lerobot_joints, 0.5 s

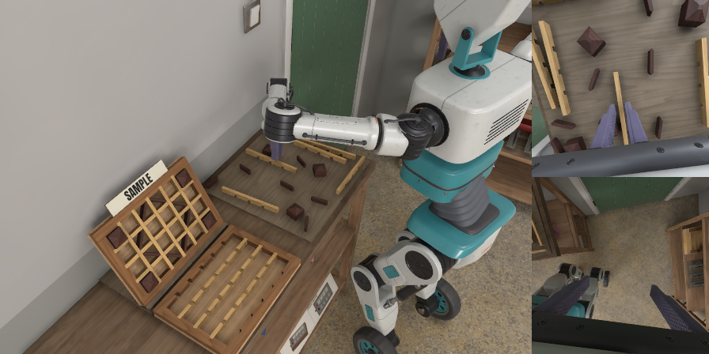R joints -2 116 32 122 -52 99 -137, 297 -326 317, 0 0 -100, 0 -100 0, 128. L joints 100 51 -114 96 -85 73 -118, 483 290 59, 0 0 -100, -32 95 0, 20. Torso joints 328. Base. Camera -425 1073 1070, 57 -46 -68, -63 -78 0
{"right_j1.pos": -1.8, "right_j2.pos": 115.6, "right_j3.pos": 32.5, "right_j4.pos": 122.1, "right_j5.pos": -52.0, "right_j6.pos": 99.1, "right_j7.pos": -136.7, "right_grip.pos": 100, "left_j1.pos": 100.4, "left_j2.pos": 51.0, "left_j3.pos": -114.4, "left_j4.pos": 95.8, "left_j5.pos": -84.9, "left_j6.pos": 73.0, "left_j7.pos": -118.4, "left_grip.pos": 16, "t1.pos": 328.4, "forward.pos": 0.0, "left.pos": 0.0, "turn_left.pos": 0.0}

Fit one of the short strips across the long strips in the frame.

{"right_j1.pos": -1.8, "right_j2.pos": 115.6, "right_j3.pos": 32.5, "right_j4.pos": 122.1, "right_j5.pos": -52.0, "right_j6.pos": 99.1, "right_j7.pos": -136.8, "right_grip.pos": 100, "left_j1.pos": 96.6, "left_j2.pos": 50.1, "left_j3.pos": -115.2, "left_j4.pos": 94.5, "left_j5.pos": -87.2, "left_j6.pos": 69.4, "left_j7.pos": -118.1, "left_grip.pos": 16, "t1.pos": 328.4, "forward.pos": 0.0, "left.pos": 0.0, "turn_left.pos": 0.0}
